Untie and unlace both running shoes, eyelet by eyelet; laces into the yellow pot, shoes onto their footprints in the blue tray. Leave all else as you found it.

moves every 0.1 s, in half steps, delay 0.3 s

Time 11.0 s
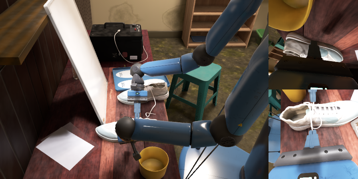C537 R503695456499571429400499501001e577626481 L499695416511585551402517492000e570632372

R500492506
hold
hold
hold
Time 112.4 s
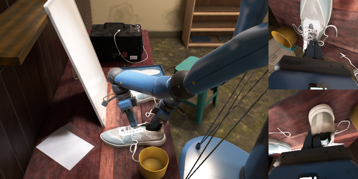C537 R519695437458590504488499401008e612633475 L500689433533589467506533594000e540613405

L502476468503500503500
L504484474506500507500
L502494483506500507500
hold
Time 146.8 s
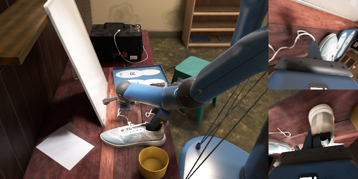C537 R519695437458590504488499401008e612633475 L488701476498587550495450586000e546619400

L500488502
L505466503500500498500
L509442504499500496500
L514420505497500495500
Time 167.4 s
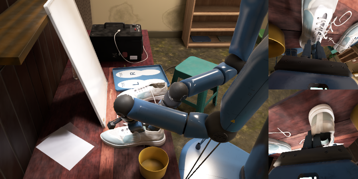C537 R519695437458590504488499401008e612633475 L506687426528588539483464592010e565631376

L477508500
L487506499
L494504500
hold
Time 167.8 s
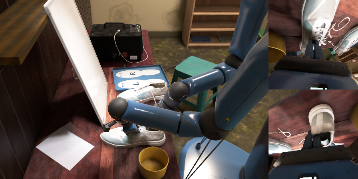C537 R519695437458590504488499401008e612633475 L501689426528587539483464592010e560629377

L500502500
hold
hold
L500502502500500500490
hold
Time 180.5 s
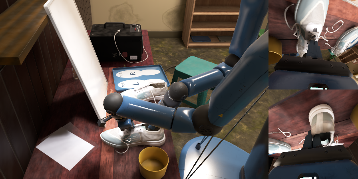C537 R519695437458590504488499401008e612633475 L497687431527588539485464592002e555628380

hold
hold
L500500500500500500508
hold
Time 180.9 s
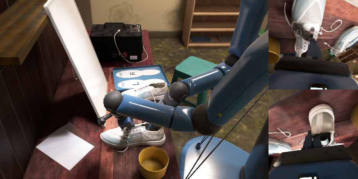C537 R519695437458590504488499401008e612633475 L497686432527588539485464592002e555628380

hold
hold
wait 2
L500496500
L506482499
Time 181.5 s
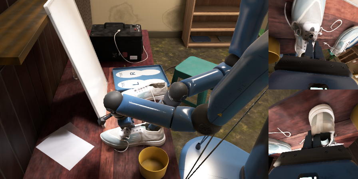C537 R519695437458590504488499401008e612633475 L497686432527588539485464592010e555628380

L515472494
L531488478
L540510463
L522528474
L499534490
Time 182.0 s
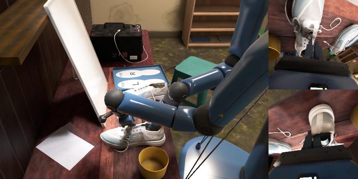C537 R519695437458590504488499401008e612633475 L501683429527588539485464592010e560629378

L481524499
L473512499
L473508499
L477506498
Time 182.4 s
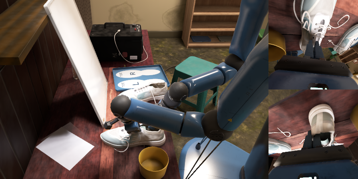C537 R519695437457590504488499401008e612633475 L503688426527588539484464592010e561630377

L485506500
L494506501
hold
hold
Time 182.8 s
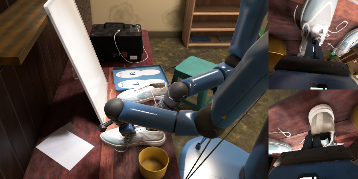C537 R519695437457590504488499401008e612633475 L497690425527588539485464592010e557628378

L500504500500500502490
hold
hold
hold
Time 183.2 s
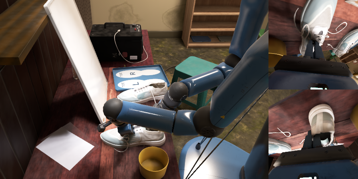C537 R519695437458590504488499401008e612633475 L497690425527588539485464592009e557628378

hold
hold
hold
L498496507
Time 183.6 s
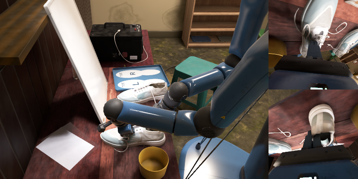C537 R519695437458590505487499401008e612633475 L497690425526588539485464592000e557629378

L496484516
L488480528
L477486541
L474492544
L478496534
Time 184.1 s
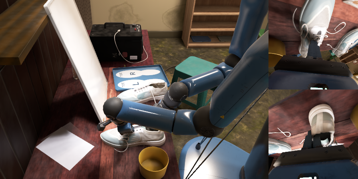C537 R519695437458590504488499401008e612633475 L496688428526588539485464592000e555628379

L486498520
L494498508500498500500
hold
hold
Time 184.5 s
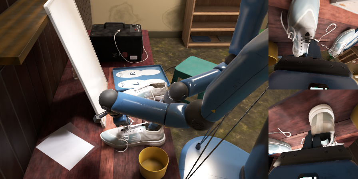C537 R519695437458590504488499401008e612633475 L491687436526588539485464592000e549625383

hold
hold
hold
L500500500500500500519
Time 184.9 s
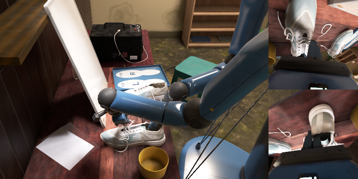C537 R519695437458590504488499401008e612633475 L491687436526588539484464592000e549625383

hold
hold
hold
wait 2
L500496500
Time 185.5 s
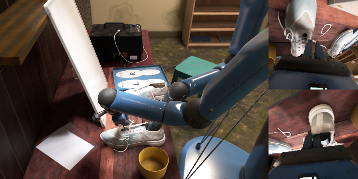C537 R519695437458590504488499401008e612633475 L491687436526588539484464592019e549625383

L500482502
L506472499
L521474486
L538484472
L546496462
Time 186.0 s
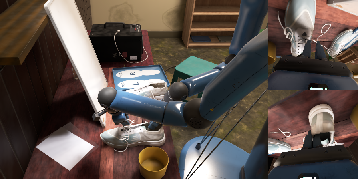C537 R519695437458590504488499401008e612633475 L491684436526588539484464592019e550625383

L546506462
L538508470
L526506479
L512502489
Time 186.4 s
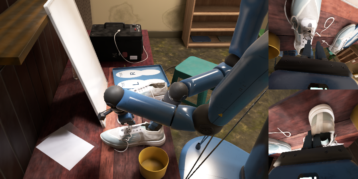C537 R519695437458590504488499401008e612633475 L501681429526588539484464592019e561630378

hold
hold
L500504500500500500491
L498522500
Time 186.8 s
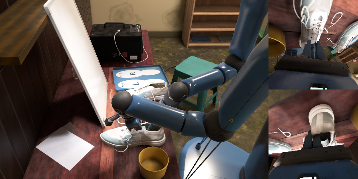C537 R519695437458590504488499401008e612633475 L504682426526588539484464592019e564631376

L496538499
L485532500
L473518499
L467510500
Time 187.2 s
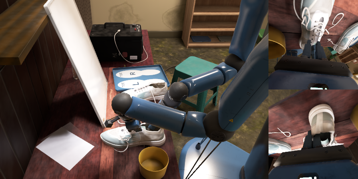C537 R519695437458590504488499401008e612633475 L504688426526588539484464592010e564631376

L471508499
L483506498
L494506500
hold
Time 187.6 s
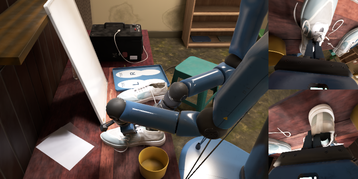C537 R519695437458590504488499401008e612633475 L497690426526588539484464592010e558629378

hold
hold
L500504500500500500495
L500504500500500500495
L500504500500500500495
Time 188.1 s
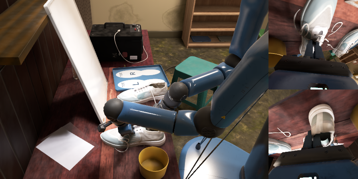C537 R519695437458590504488499401008e612633475 L497690425526588539484464592010e557628378

hold
hold
hold
hold
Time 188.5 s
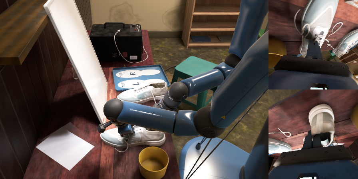C537 R519695437458590505487499401008e612633475 L497690425526588539484464592002e557629378

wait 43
L500500502
L500490508499500504500
L500476516497500511500
L497474521496502517500
L496480524496502524500
L497488519496500524500
L498490515496500517500
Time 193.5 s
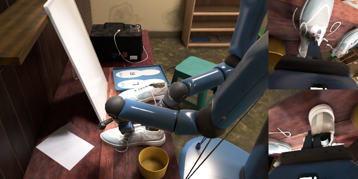C537 R519695437458590504488499401008e612633475 L497687428521590537487465593002e560629378

L500494508498500509500
hold
hold
hold
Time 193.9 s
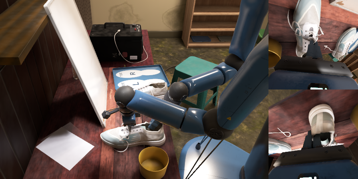C537 R519695437458590504488499401008e612633475 L496684432507594534492466594002e565631378

hold
L495504503502500493500
L490506509503500487500
L486508512503500481500
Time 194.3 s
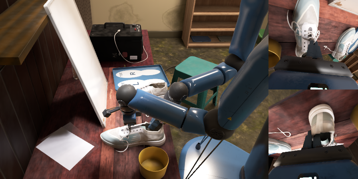C537 R519695437458590504488499401008e612633475 L496684432507594534492466594002e565631378

L485508514504500476500
L485506512505500478500
L489504507504500484500
L495502503
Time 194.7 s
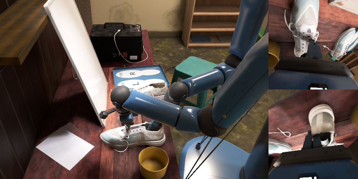C537 R519695437458590504488499401008e612633475 L494686434518591537488465593002e555628381

L499500502500498498500
hold
L498498500
L498500500500500502517
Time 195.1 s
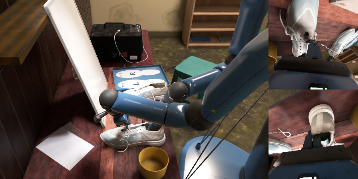C537 R519695437458590504488499401008e612633475 L492687435527588539484464592002e550626383

L498500500
hold
hold
hold
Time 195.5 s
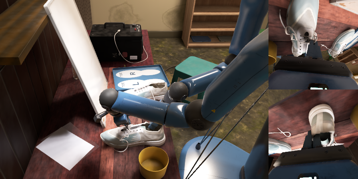C537 R519695437458590504488499401008e612633475 L492687435526589539484464592002e551626383

hold
hold
hold
L502496500
L504478501
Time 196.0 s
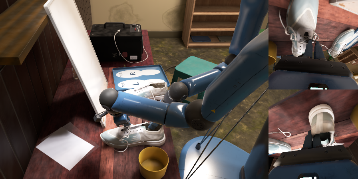C537 R519695437458590504488499401008e612633475 L492686435526589539484464592019e551626383

L512464497
L533476475
L555498455
L553508456
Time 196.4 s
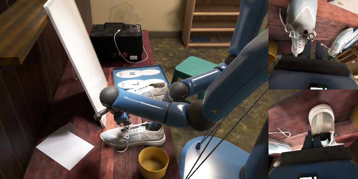C537 R519695437458590504488499401008e612633475 L493682435525589539484464592019e552626382

L537506468
L519504485
L505502497
hold
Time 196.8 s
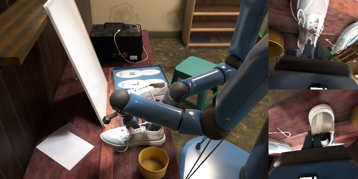C537 R519695437458590504488499401008e612633475 L504682426525589539484464592019e564630377

hold
L498520499500500498491
L494538500
L484532500
L473518499
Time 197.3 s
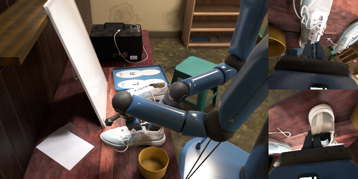C537 R519695437458590504488499401008e612633475 L504684426526588539484464592019e564631376

L468510498
L473508499
L484506500
L494506500
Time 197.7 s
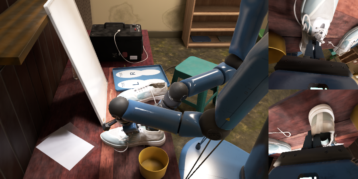C537 R519695437458590504488499401008e612633475 L500689426527588539484465592010e559629378

L498504500500500502500
L498504500
hold
hold
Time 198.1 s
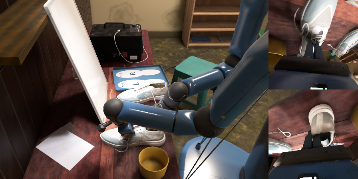C537 R519695437458590504488499401008e612633475 L497690425526588539484464592010e557628378

hold
L502500501
L505496503
L505498505
L503502503
hold
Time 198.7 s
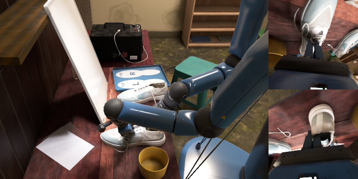C537 R519695437458590504488499401008e612633475 L498690426526588539484464592010e557629378

hold
L500500500
L498500500
L498502500
L498504500
hold
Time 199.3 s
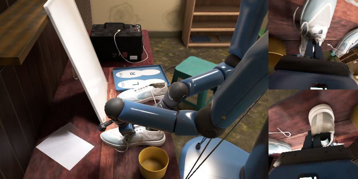C537 R519695437458590504488499401008e612633475 L498690426526588539484464592010e558629378

hold
L498504500500500500490
hold
hold
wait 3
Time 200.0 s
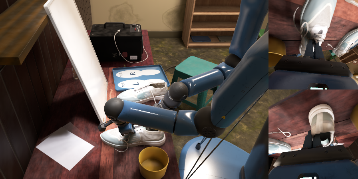C537 R519695437458590505487499401008e612633475 L497690426526588539484464592001e557629378

L497496505500500502500
L497482511498500509500
L496474517496500516500
L495478522496502524500
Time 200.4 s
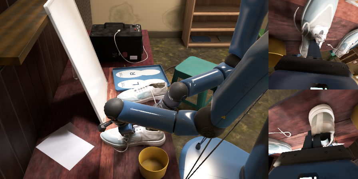C537 R519695437458590505487499401008e612633475 L497689426525589538485464592000e557629378

L497486521496502524500
L498490517497500519500
L498494509499500513500
L497496503
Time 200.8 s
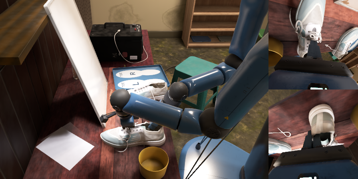C537 R519695437458590504488499401008e612633475 L496685430512593535491466593000e563630378

hold
L500500502
hold
hold
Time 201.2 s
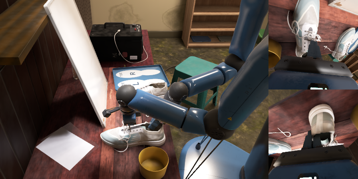C537 R519695437458590504488499401008e612633475 L496684432507594535493466594000e565631378

L492482510501500496500
L486458524502500491500
L478438536503500487500
L472432546504500483500
L469454555504500483500
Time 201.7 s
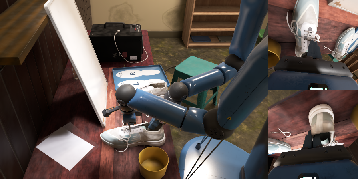C537 R519695437458590504488499401008e612633475 L495681433509593535492465593000e561630380

L470490559504500484500
L476536553503500489500
L482566542
L489564530500498498500
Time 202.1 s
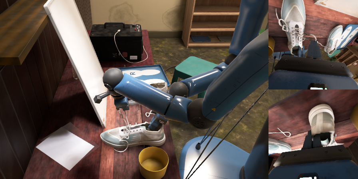C537 R519695437457590504488499401008e612633475 L488671446521590538487464592000e547623388

L493546520
L496526509
hold
hold
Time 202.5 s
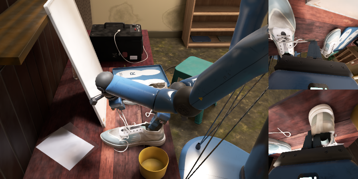C537 R519695437458590504488499401008e612633475 L486683453524589538485464592000e541618393

L500500500
hold
L500500500500500500519
hold
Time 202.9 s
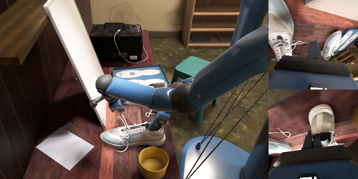C537 R519695437458590504488499401008e612633475 L485684454524589538485464592000e540618393

hold
hold
hold
hold
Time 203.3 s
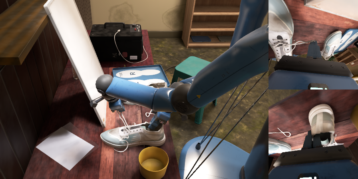C537 R519695437458590504488499401008e612633475 L485684454524589538485464592009e541618393

L500498500
L507484502
L519470501
L532472480501500498500
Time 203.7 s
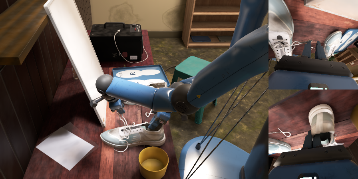C537 R519695437458590504488499401008e612633475 L485684454524589538485464592019e541618393

L541484450
L544498429
L544506421499502496500
L542508421
